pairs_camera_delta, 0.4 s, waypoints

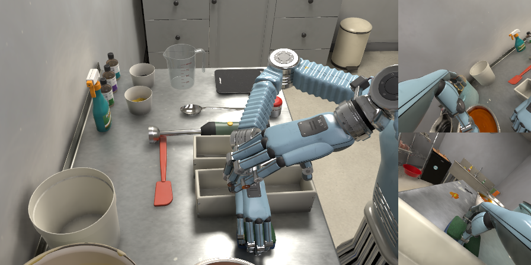R 151 265 964, 0 74 67, 7 67 -74, 47, tips 17 57 128, 25 120 128, 6 120 128, -11 116 123, -28 117 106. L 125 75 659, 1 74 67, 100 -2 2, 108, tips 16 -23 126, 25 -155 127, 6 -155 127, -11 -156 122, -28 -156 103. Camera 870, -1 -74 -67

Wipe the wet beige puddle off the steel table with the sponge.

R: position x=+11 y=+1 z=+1 rotation rx=+0.0 ry=+0.0 rz=+0.1 grip=-15 thumb thumb_x=-1 thumb_y=+3 thumb_z=+0 index index_x=+0 index_y=-2 index_z=+0 middle middle_x=+0 middle_y=+0 middle_z=+0 ring ring_x=+0 ring_y=-2 ring_z=+0 little little_x=+0 little_y=+0 little_z=+0 | L: position x=+0 y=+0 z=+0
